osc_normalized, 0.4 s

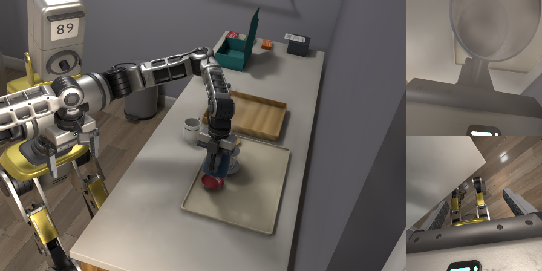R 317 -126 272, 0 0 -100, 0 -100 0, 110. L 461 268 126, 6 -13 -99, 93 36 1, 14. Base. Camera 1074 -564 1005, -50 63 -59, 73 68 10

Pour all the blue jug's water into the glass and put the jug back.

[0.000, 0.000, 0.000, 0.000, 0.000, 0.000, -1.00, -0.007, 0.012, 0.018, -0.061, -0.013, 0.001, 1.00, 0.000, 0.000, 0.000]
